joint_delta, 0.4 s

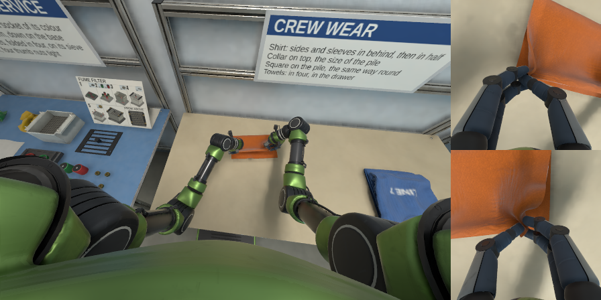R joints 8 19 83 41 -105 82, 587 -224 871, 9 0 -100, 13 -99 1, 0, tips 0 -11 145, 12 3 146, -12 1 146. L joints -23 5 100 26 -65 125, 541 -5 877, 26 0 -97, 33 -94 9, 0, tips 0 -4 142, 12 -4 147, -12 4 142. Torso joints 665. Base. Head 6 60. Camera 100 6 1654, 49 5 -87, 10 -100 0

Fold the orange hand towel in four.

R505471491493526471500t500533478i500475484m500474484 L488471479504550487500t500474480i500528483m500516490 B500500500 E499500
